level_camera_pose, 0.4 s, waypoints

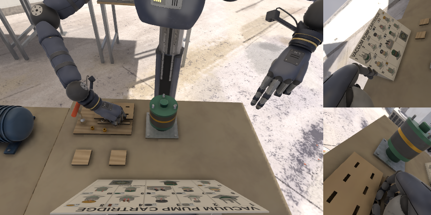R -164 641 471, 0 100 0, 100 0 1, 3, tips 18 33 106, 19 58 109, 6 44 69, -9 40 61, -21 39 55. L 322 341 377, 0 100 0, 62 0 78, 96, tips 15 12 123, 23 -105 125, 7 -106 126, -10 -40 66, -21 -39 60. Base. Camera 1490, 5 75 66, 100 -6 0
R459660368500600500600500501003t500500500i500500500m500500500r500500500l500500500 L581585344500600500562500578096t500500500i500500500m500500500r500500500l500500500 B500500500

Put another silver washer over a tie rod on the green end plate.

R459657368500600500600500501000t500503498i500496497m500500496r499501498l500501498 Li500499500l500500499
